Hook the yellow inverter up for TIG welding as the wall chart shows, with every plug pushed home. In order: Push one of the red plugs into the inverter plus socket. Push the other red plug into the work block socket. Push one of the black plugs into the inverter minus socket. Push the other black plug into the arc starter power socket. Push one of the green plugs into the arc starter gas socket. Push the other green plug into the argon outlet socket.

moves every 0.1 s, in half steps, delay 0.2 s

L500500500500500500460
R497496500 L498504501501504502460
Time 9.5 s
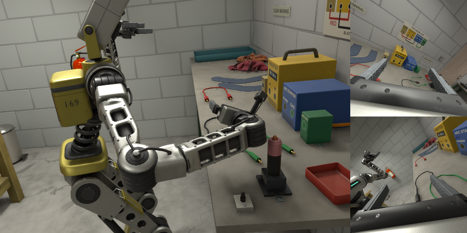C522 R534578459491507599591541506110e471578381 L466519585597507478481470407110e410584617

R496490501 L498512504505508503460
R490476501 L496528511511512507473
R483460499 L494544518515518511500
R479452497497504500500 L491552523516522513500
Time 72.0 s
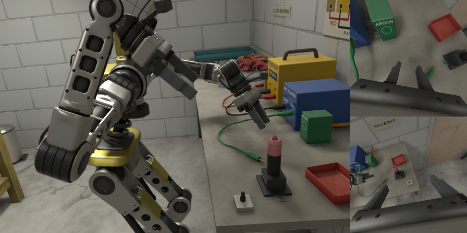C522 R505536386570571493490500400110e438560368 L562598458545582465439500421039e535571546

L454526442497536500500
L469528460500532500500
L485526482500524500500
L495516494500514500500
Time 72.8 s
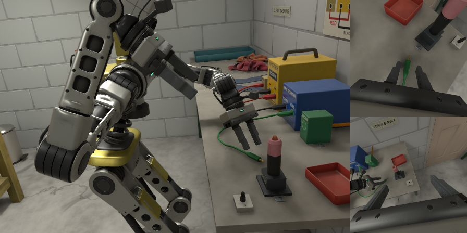C522 R505536386571571493490500400110e438560368 L550606443530582451415500448039e533575541

hold
L502506499
L503514497
L505528493
L506536492497498500500
L508532494
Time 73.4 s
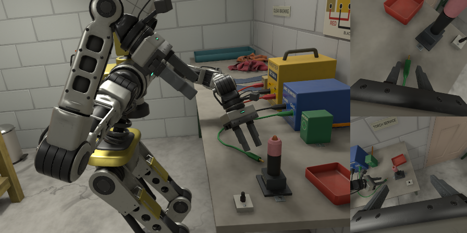C522 R505536386571571493490500400110e438560368 L551609443530582451415500448039e533576541

L506524495
L502512496
L500504497
L500502500
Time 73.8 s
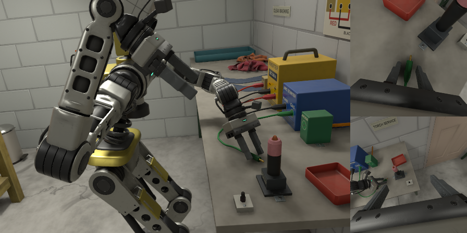C522 R505536386571571493490500400110e438560368 L552615442530582451415500447039e532579540

hold
hold
hold
L500500500500500500461
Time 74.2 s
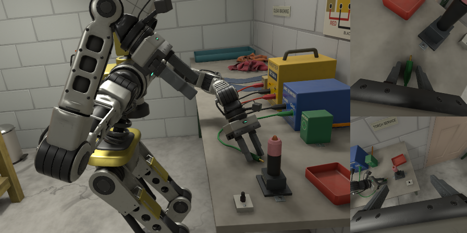C522 R505536386571571493490500400110e438560368 L552615442531581451415500447039e532579540

hold
hold
hold
hold
hold
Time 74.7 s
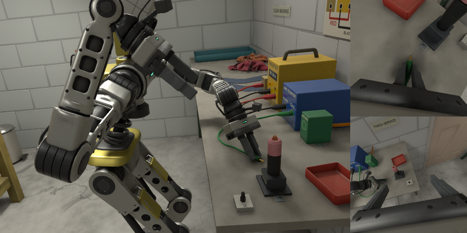C522 R505536386571571493490500400110e438560368 L552615442531581451415500447015e532579540

L500492500
L501482502500498500500
L508468506500492500500
L519458513500486500500
L531460524500476500500
L540468532500466500500
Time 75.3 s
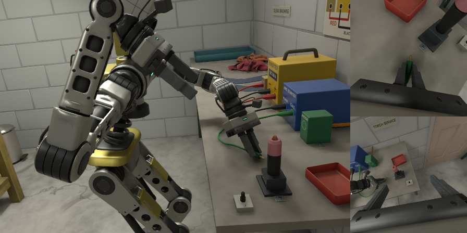C522 R505536386571571493490500400110e438560368 L553610443533581452417500444015e533576540

L545478538500464500500
L546484539500464500500
L549488540502462499500
L549490540502464499500
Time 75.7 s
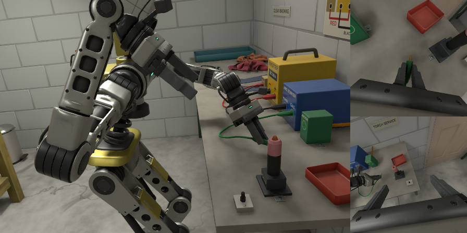C522 R505536386571571493490500400110e438560368 L562604450543581461433499425015e534573542

L546492539500464500500
L546494539500464500500
L549496537501464502500
L550496534501464502500
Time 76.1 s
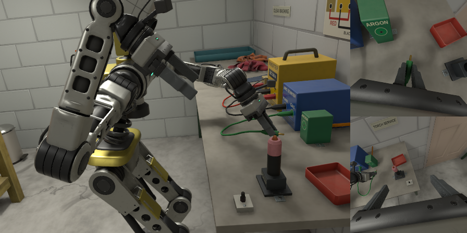C522 R505536386571571493490500400110e438560368 L573602458552581475457500410015e535572542

L549498530502464499500
L545502525502464499500
L534504516500470500500
L523504509500478500500
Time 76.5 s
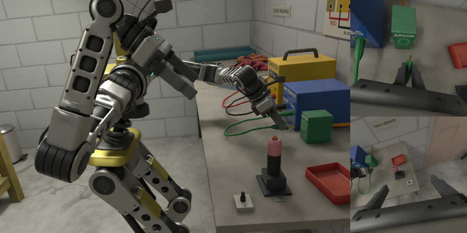C522 R505536386571571493490500400110e438560368 L584602465557582491483500401015e535569538

L513502502500488500500
hold
L500500500
L500500500500500500500
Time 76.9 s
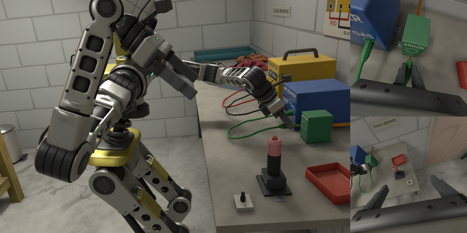C522 R505536386571571493490500400110e438560368 L588602467557582499498500400015e534569535

hold
hold
L506500500499498498500
L512500498
L514502498500498500500
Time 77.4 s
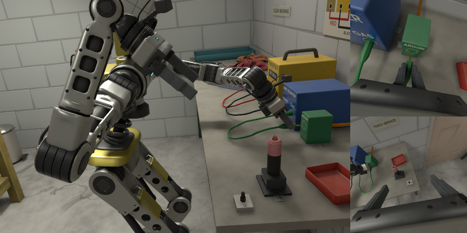C522 R505536386571571493490500400110e438560368 L588602467558582499498500400015e534569535

L517500499
L520500502
L523500499
L531500500
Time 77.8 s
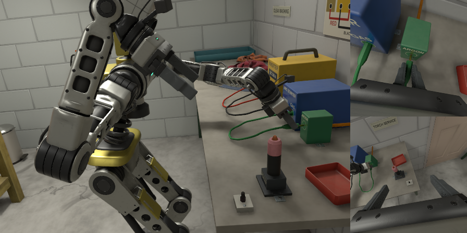C522 R505536386571571493490500400110e438560368 L592603467558582499499500400015e534568533

L543500501
L540500501
L545502501e502482493
L545502501
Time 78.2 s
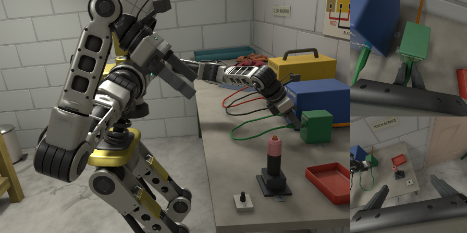C522 R504536387571570493490500400110e438560368 L595602467555583500500501400015e533566530

hold
hold
L535500502
L523500502
L508500501
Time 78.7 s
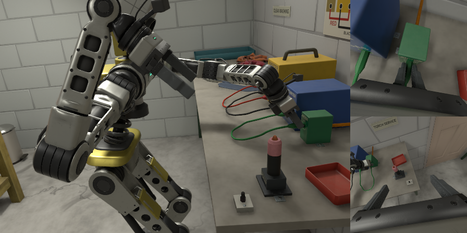C522 R504536387571570493490500400110e438560368 L596602467555584500499501400015e534564530

L501500502
L497500500
L496500501
hold
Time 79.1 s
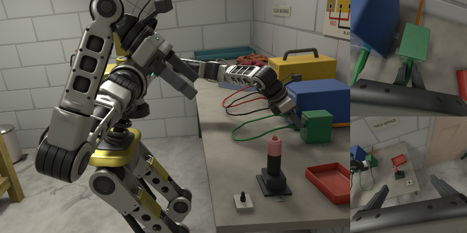C522 R506536386570571493490500400110e439560368 L596603467557582499499500400015e534565532

hold
L497500500502500499524
L498500501
L497500500
L493498501
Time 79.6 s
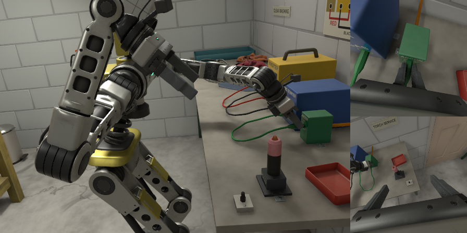C522 R505536386570571493490500400110e438560368 L596603467558581499499500400015e534565533

L482492500
L466478497
L438450492500502503500
L428432492500502506500
L431418498501504507500
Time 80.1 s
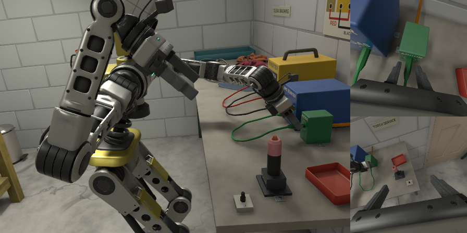C522 R505536386571571493490500400110e438560368 L590599466558581499498500400039e535564534

L439412505501504507500
L451432507500500500500e506452510
L464458507500494494500e505452512
L481480505500494494500e504466507
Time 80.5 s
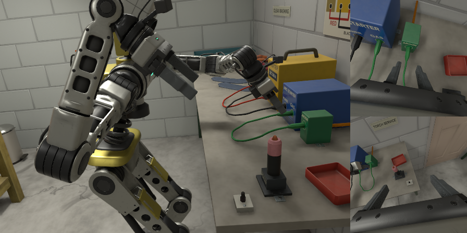C522 R505536386571571493490500400110e438560368 L576582466555584497496499400039e536555537

L493492501500496497500e500482500
Le500494500
hold
hold
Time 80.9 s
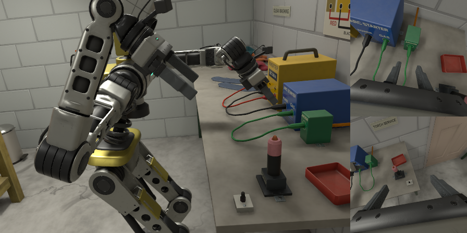C522 R505536386570571493490500400110e438560368 L572578467558581499499500400039e537550537

hold
hold
hold
hold
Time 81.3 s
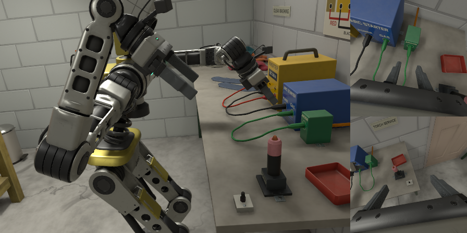C522 R505536386571571493490500400110e438560369 L572578467558582499499500400039e537550537

hold
hold
hold
hold
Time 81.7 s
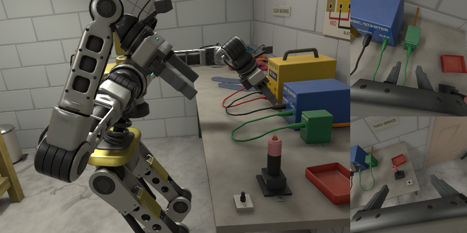C522 R505536386571571493490500400110e438560369 L572578467558582499499500400039e537550537

hold
hold
hold
hold
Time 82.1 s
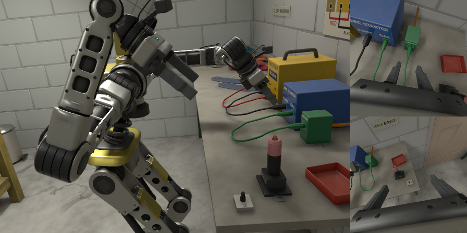C522 R505536386571571493490500400110e438560369 L572578467558582499499500400039e537550537

done
